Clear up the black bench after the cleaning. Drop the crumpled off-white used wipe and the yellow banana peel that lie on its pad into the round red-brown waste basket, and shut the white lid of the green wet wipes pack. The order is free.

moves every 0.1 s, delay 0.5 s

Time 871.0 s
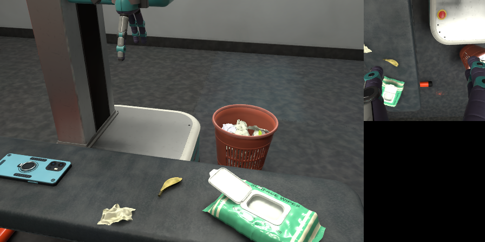C530 R473555429500600500520500598106t500437622i510562623m490562623e472433438

hold
R500502500
R500506500e500506500
R500512500e500512501
R500518501e500518501
R500523501e500523499
R500528500e500527496
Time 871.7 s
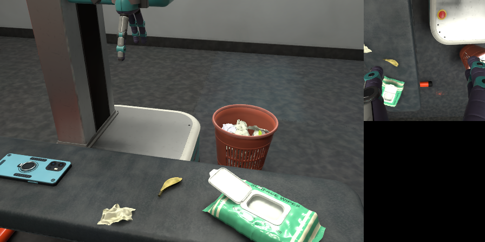C530 R473555429500600500520500598106t500437622i510562623m490562623e472433438

R500528500e499528496
R500526500e500526498
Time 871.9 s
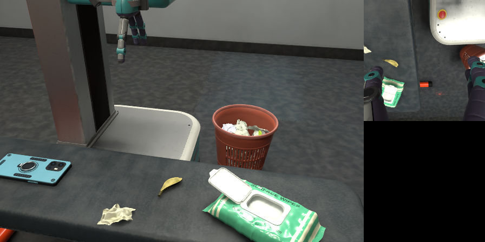C530 R473557429500600500520500598106t500437622i510562623m490562623e472435438

R500523501e500523500
R500522501e500522500
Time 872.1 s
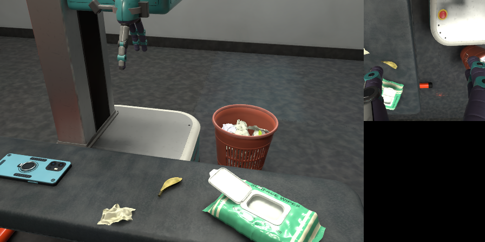C530 R473561429500600500520500598106t500437622i510562623m490562623e472438438

R500523500e500523500
R500523500e500523500
